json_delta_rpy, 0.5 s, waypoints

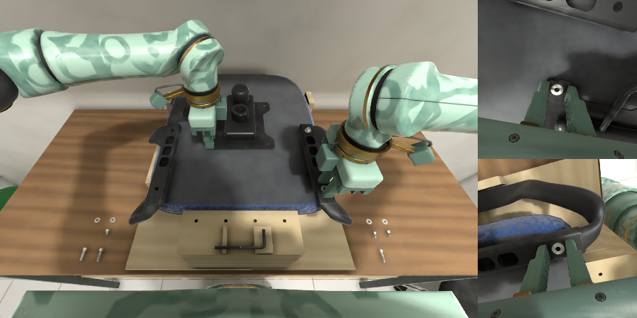R 320 -178 1032, -1 0 -100, -100 1 1, 22. L 456 72 1018, -1 1 -100, 100 1 -1, 22. Base. Head 0 54. Camera 131 -1 1388, 58 0 -81, 0 -100 0

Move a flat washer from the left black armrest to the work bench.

{"right": {"position": {"x": -0.7, "y": -0.1, "z": -4.9}, "rotation": {"roll": 0.0, "pitch": -0.1, "yaw": 0.0}, "grip": 0.21}, "left": {"position": {"x": 0.4, "y": 0.1, "z": -8.4}, "rotation": {"roll": -0.3, "pitch": -0.1, "yaw": 0.0}}, "base": {"forward": 0.4, "left": -0.6, "turn_left": 0.0}}
